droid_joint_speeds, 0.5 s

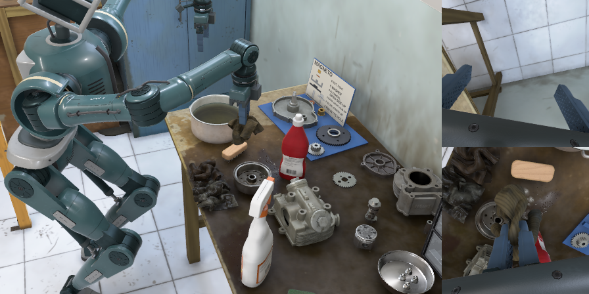R joints 104 13 -91 61 -80 98 -117, 564 -71 191, 3 0 -100, 24 97 1, 9. L joints 6 103 3 108 105 -94 18, 353 456 165, 0 0 -100, 0 100 0, 110. Torso joints 252. Base. Camera 666 -1249 1001, -11 78 -61, 99 14 0

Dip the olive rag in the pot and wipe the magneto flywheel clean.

[-0.17, 0.17, -0.07, -0.10, -0.13, -0.16, -0.30, 0.96, 0.01, 0.00, -0.01, 0.00, 0.00, 0.00, 0.00, 0.00, 0.000, 0.000, 0.000, 0.000]
